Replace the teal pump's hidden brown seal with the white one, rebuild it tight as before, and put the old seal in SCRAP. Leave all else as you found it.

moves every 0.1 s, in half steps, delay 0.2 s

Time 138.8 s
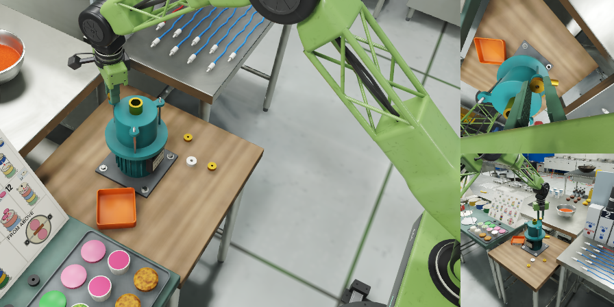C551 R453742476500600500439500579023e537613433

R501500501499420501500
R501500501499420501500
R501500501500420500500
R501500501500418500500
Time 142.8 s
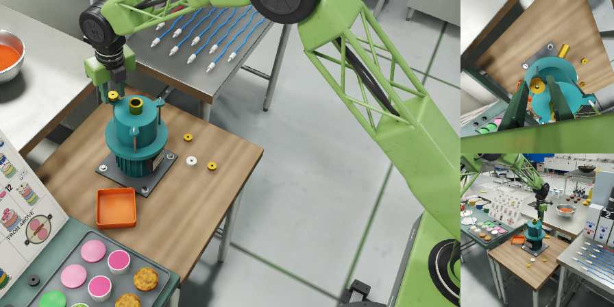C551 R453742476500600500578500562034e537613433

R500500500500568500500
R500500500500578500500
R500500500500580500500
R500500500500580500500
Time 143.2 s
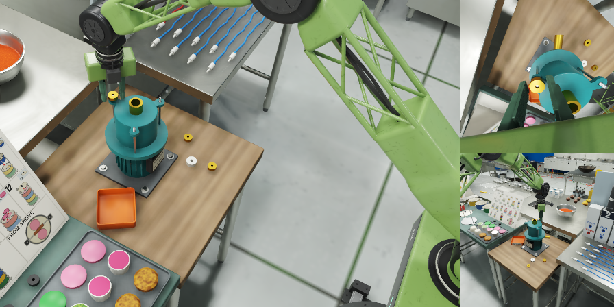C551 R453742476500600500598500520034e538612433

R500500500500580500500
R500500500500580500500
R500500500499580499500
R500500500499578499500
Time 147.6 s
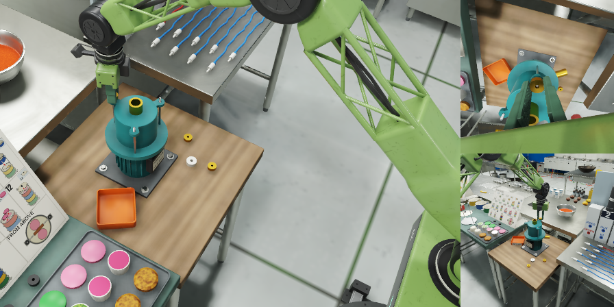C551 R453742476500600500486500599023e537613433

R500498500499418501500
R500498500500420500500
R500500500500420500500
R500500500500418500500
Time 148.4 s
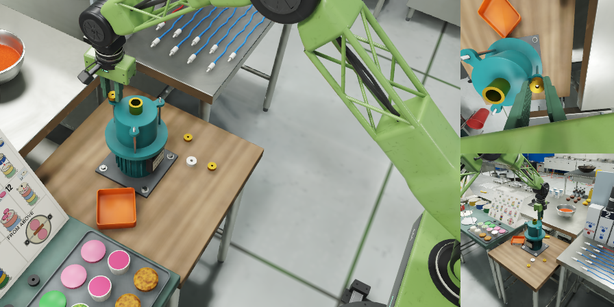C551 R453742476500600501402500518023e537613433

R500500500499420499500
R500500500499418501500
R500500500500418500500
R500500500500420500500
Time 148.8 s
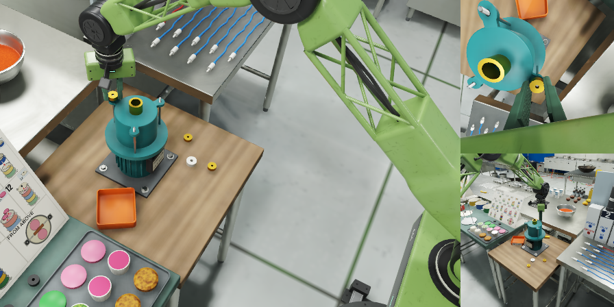C551 R453742476500600500409500458023e537613433

R500500500499420501500
R501500501500418500500
R500500500500418500500
R500500500500418500500
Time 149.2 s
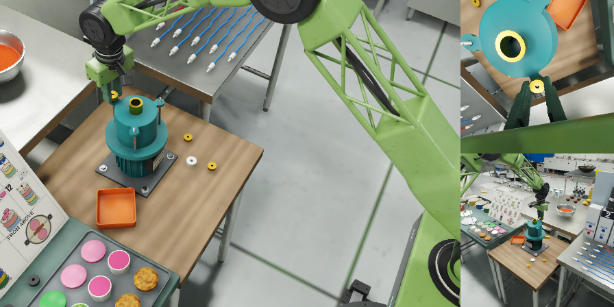C551 R453742476500600500451500413023e537613433

R500500500500418500500
R501500501499420499500
R501500501500420500500
R501500501500418500500
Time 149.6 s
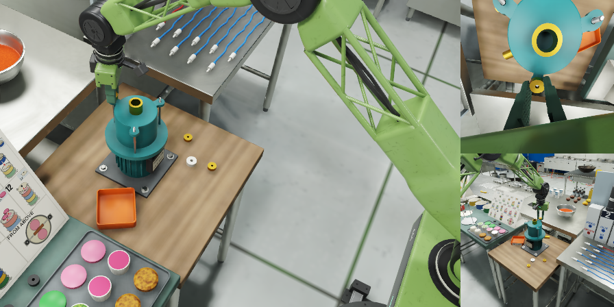C551 R453742476500600500511500401023e537613433

R500500500499418499500
R500500500500418500500
R501500501500418500500
R501500501499420499500
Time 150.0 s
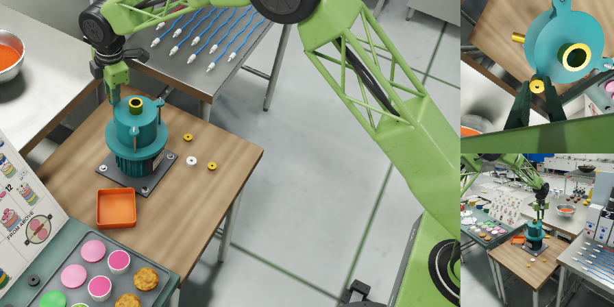C551 R453742476500600500567500426023e537612433

R500498500500428500500
R500492500500456500500
R501488501
R501492501500498500500
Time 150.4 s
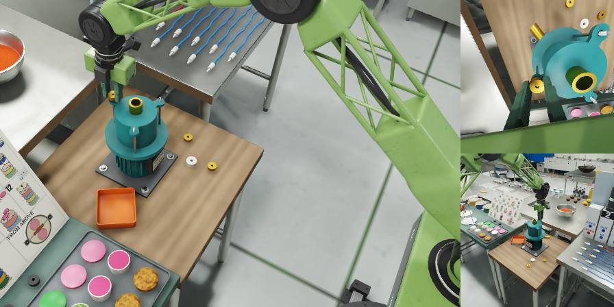C551 R453741476500600500594500467023e538612433

hold
R500498500
hold
R500496500500504500500
R500488500500514500500
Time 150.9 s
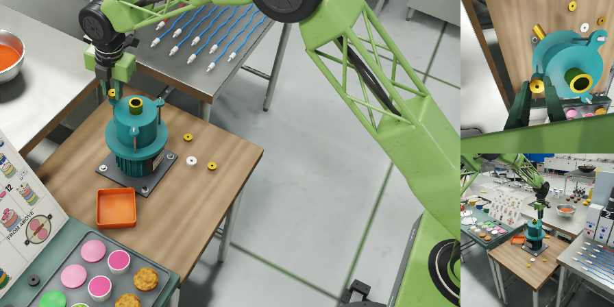C551 R453740476500600500595500468023e538612433

R503476503500524500500
R511468509500532500500
R523466517500534500500
R542470529500536500500
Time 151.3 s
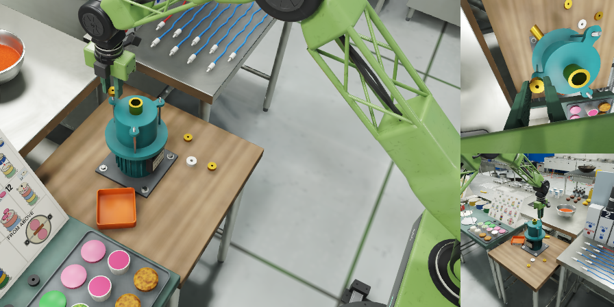C551 R453737476500600500590500455023e540609433

R556478542500536500500
R564492548500536500500
R564508548499536499500
R562522546499536499500
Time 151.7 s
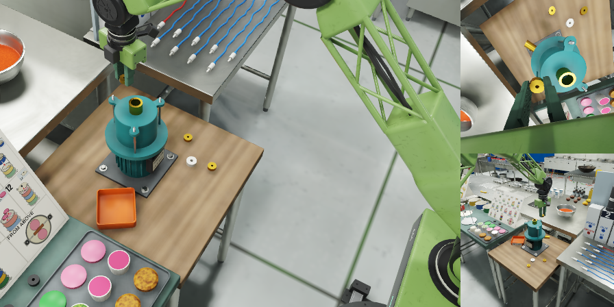C551 R463731484500600500574500433023e548603437

R558534545500534500500
R553548539501534499500
R547556535501536499500
R541564531500536500500
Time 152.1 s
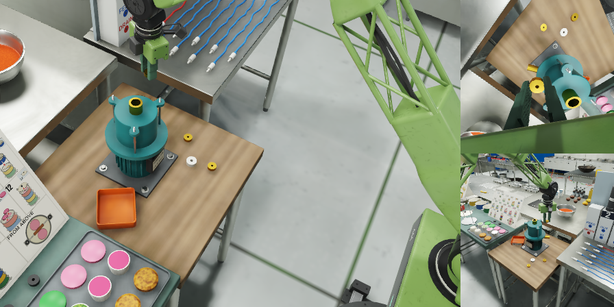C551 R477737494500600500553500415023e553603444

R537568526500536500500
R530574522501536499500
R524578518501536499500
R519578515500536500500
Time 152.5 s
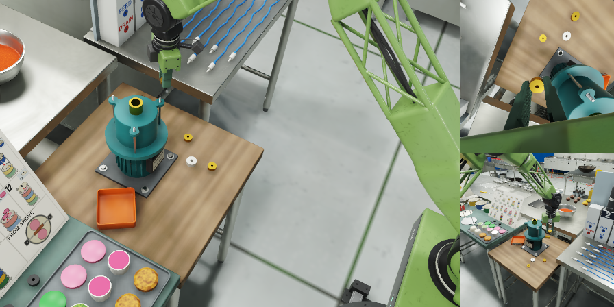C551 R485752500500600500528500404023e552609452

R518578514500536500500
R515580511500534500500
R512580508500534500500
R508580506500536500500
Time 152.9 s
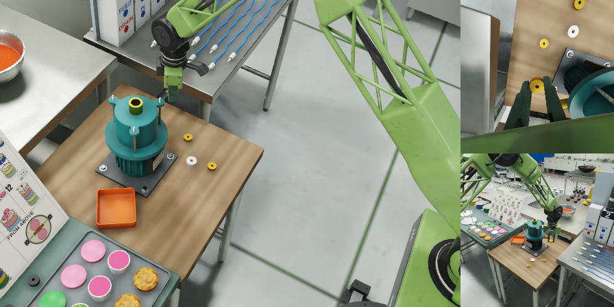C551 R490769503501600500500500400023e548619459

R504580504501536501500
R504576502501536501500
R504566502500536500500
R501552501500536500500
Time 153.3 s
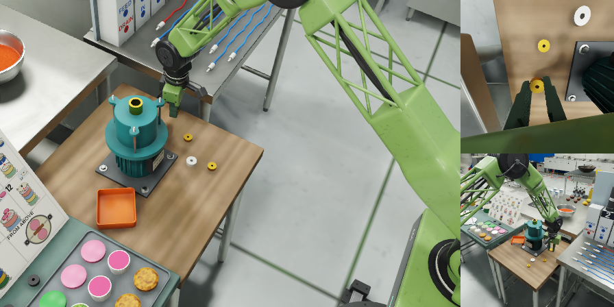C551 R491787504500600500473500404023e543630464

R501540501500536500500
R500526500500534500500
R500518500500532500500
R500514500
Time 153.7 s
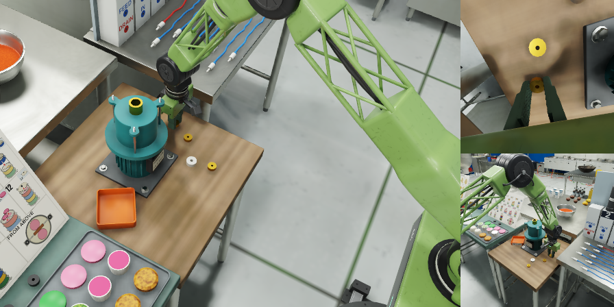C551 R492798505500600500448500415023e540637467

R500510500500506500500
hold
hold
R500502500500500500510
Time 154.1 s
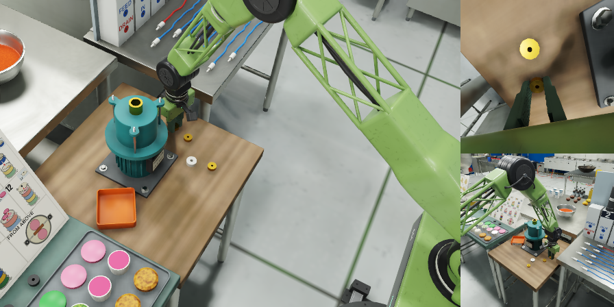C551 R492800505500600500438500422023e540639467

hold
hold
hold
R500494500500498500500
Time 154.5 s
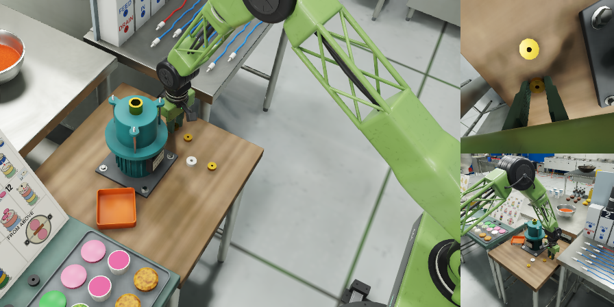C551 R492801505500600500438500422033e539639467

R500478500500496500500
R500454500500496500513
R499428499500494500500
R499410499500492500500
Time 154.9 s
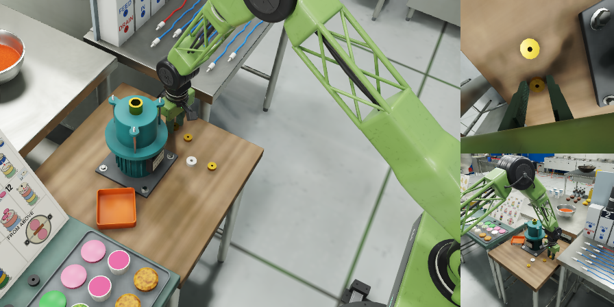C551 R492797505500600500439500421033e541635466

R498400494500494500500
R496400493500494500500
R494402490500492500500
R491400487500492500500
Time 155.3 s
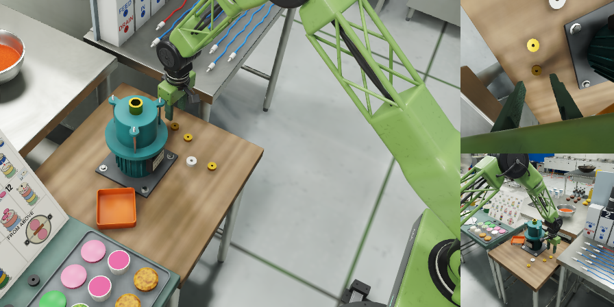C551 R491777504500600500443500418046e548620460

R488400481499494499500
R486402478499494499500
R483406475500494500500
R478408469500494500500
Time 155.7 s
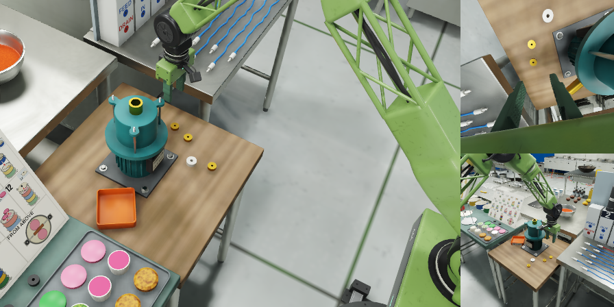C551 R489755500500600500447500415046e554607451

R473412460500492500500
R467420451500492500500
R464428444500494500500
R457442434499494499500
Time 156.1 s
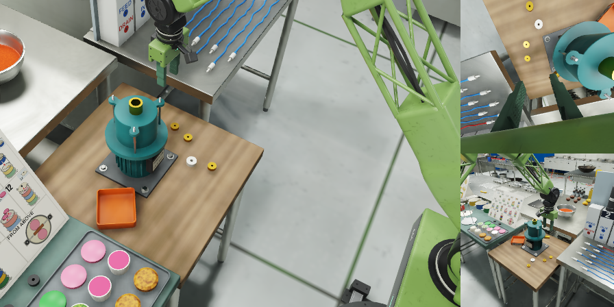C551 R484735493500600500452500412046e558597441

R452464425499494499500
R451486423500494500500
R456514435500492500500
R467532451500492500500
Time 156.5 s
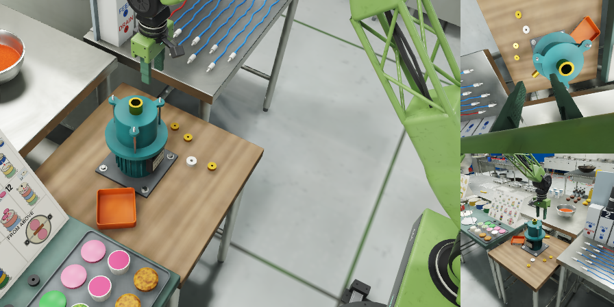C551 R474724478500600500456500410046e555594430

R480536472500494500500
R494528487499494501500
R499518496
R500512500500498500500
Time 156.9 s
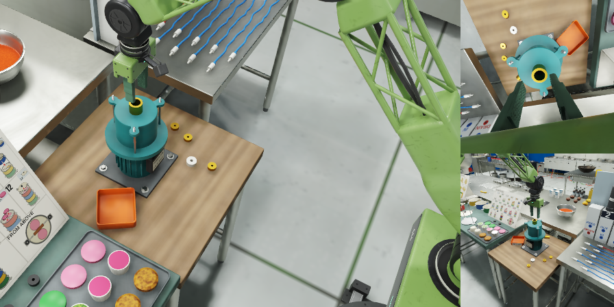C551 R468730468501600500461501408046e550597427

R500504500500498500500
hold
hold
hold
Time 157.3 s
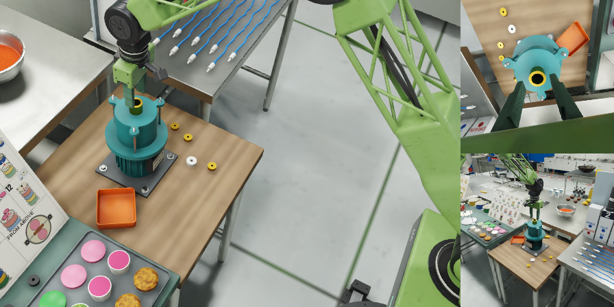C551 R468732468500600500463500407046e549597427

R500520500
R500538500
R499542499
R500532500
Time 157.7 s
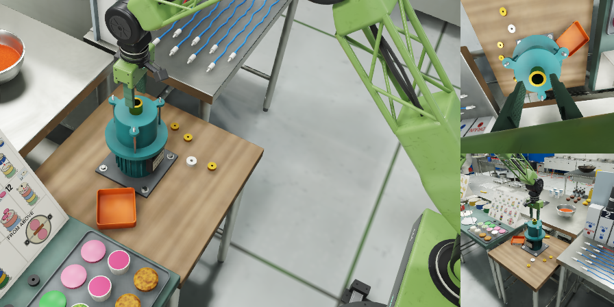C551 R468735468500600500463500407046e547599428

R500522500
R499516501
R500506500
hold
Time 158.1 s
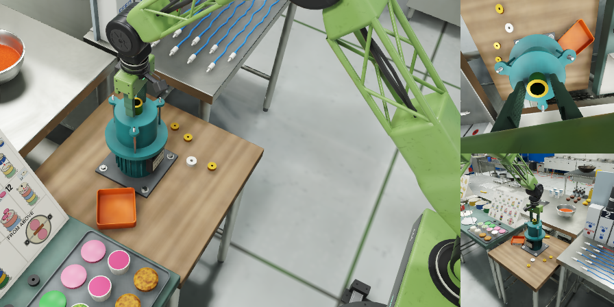C551 R468742468500600500463500407046e545602429

R500500500500500500460
R500500500500500500460
R500500500500500500460
R500500500500500500466
